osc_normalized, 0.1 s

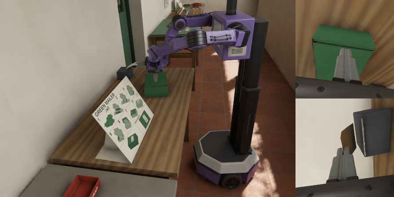R 693 -289 128, 97 -21 -8, -7 2 -100, 0. L 547 101 149, 2 -26 -97, 100 0 2, 0. Base. Camera 515 1518 781, 6 -88 -48, -100 -2 -8

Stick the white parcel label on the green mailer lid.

[0.000, 0.000, 0.000, 0.000, 0.000, 0.000, 0.99, 0.000, 0.000, 0.000, 0.000, 0.000, 0.000, 1.00, 0.000, 0.000, 0.000]
